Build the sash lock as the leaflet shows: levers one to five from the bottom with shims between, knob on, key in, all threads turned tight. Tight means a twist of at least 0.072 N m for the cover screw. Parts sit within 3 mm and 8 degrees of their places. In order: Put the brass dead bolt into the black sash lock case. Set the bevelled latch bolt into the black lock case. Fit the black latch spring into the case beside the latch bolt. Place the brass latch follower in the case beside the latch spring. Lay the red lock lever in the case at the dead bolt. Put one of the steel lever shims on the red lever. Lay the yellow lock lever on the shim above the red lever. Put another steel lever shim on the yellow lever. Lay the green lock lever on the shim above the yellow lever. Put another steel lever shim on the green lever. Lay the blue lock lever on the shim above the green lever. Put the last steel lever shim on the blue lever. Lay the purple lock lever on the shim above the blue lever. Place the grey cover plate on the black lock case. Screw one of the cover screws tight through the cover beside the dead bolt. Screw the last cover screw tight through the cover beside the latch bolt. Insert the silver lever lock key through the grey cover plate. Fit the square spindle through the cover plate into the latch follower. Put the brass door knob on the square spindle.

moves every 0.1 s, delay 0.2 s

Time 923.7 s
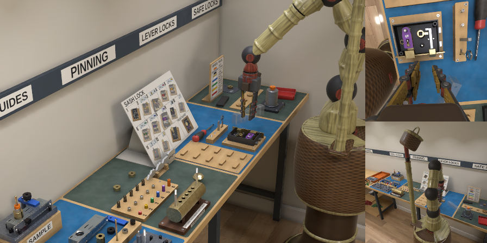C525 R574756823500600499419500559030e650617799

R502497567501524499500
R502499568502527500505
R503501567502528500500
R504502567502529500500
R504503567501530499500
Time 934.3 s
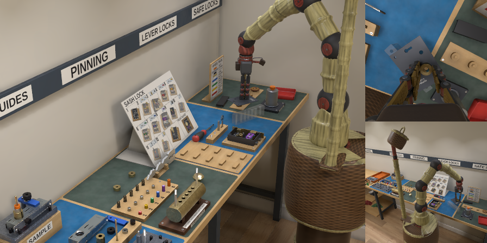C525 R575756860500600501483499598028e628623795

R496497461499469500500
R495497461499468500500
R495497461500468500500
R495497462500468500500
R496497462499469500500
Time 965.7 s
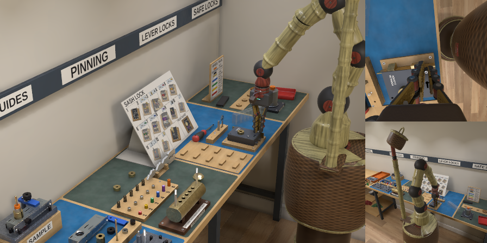C525 R586768797500600500569500428007e644617767

R502499499500539500500
hold
hold
R502499501500500501500
Re501503500
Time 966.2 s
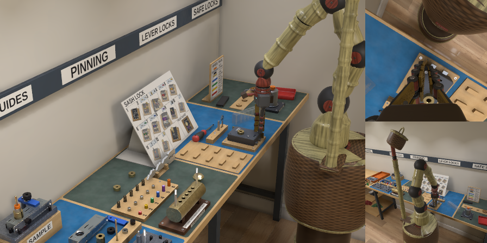C525 R587768796500600500510500400007e645617767

R502499501500500500500
hold
hold
R502499501500499500510
hold
hold
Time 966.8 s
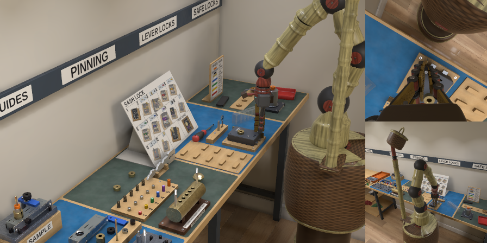C525 R587768796500600500509500400007e645617766

hold
hold
hold
R501500500500496500500
R501499501500475500500
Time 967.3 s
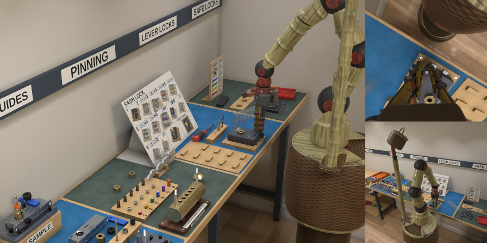C525 R587767796500600500509500400017e646617766

R500498502501452500500
R500498503501440500500
R499498503501438500500
R499498502500437500500
R498498502500437500500
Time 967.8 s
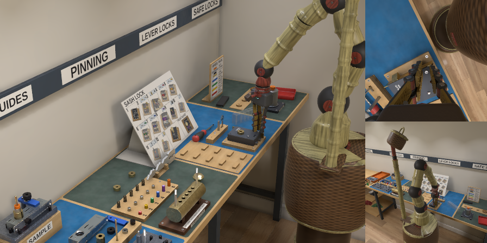C525 R586767797500600500575500434017e645617767

R498498501500438500500
R498499501501438500500
R498499500501437500500
R498499499500437500500
R498498498500438500500
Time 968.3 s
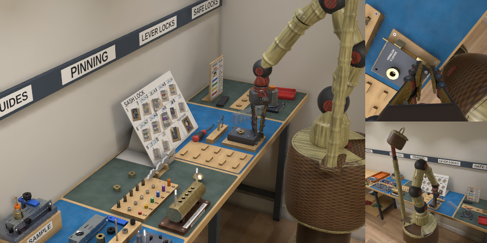C525 R585767797500600501592500538017e644617767

R499499497500438500500
R500499497500438500500
R501499497500438500500
R501498497501437500500
R502498497501437500500
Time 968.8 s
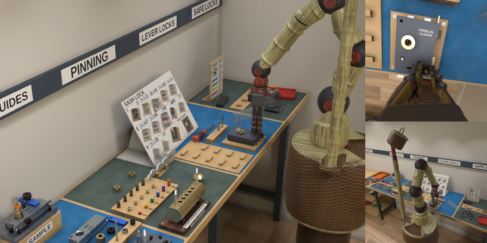C525 R584767796500600500497500600017e643617767

R503499497500438500500
R503499498500438500500
R503499498500438500500
R504498499500437500500
R505499499500437500500
